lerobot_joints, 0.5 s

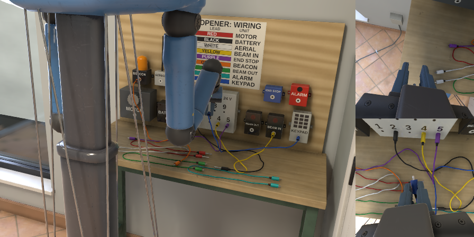R joints 6 -3 131 9 -107 -16, 455 -220 203, 38 11 -92, 25 -97 -1, 13. L joints 26 -16 140 10 -103 -21, 366 311 185, 39 0 -92, 0 -100 0, 26. Torso joints 778. Base. Camera -986 -597 699, 89 32 -34, 35 -94 3
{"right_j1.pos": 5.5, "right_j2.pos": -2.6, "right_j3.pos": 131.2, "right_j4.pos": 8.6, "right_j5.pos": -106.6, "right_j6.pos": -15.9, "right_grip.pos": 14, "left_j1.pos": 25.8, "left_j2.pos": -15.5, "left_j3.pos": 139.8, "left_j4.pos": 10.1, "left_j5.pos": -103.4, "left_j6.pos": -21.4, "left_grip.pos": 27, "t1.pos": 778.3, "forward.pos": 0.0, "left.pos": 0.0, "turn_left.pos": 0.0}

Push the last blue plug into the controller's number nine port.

{"right_j1.pos": 5.0, "right_j2.pos": 9.3, "right_j3.pos": 111.2, "right_j4.pos": 2.1, "right_j5.pos": -96.6, "right_j6.pos": -3.9, "right_grip.pos": 0, "left_j1.pos": 25.8, "left_j2.pos": -15.6, "left_j3.pos": 139.8, "left_j4.pos": 10.1, "left_j5.pos": -103.3, "left_j6.pos": -21.4, "left_grip.pos": 27, "t1.pos": 778.3, "forward.pos": 0.2, "left.pos": 0.0, "turn_left.pos": 0.0}
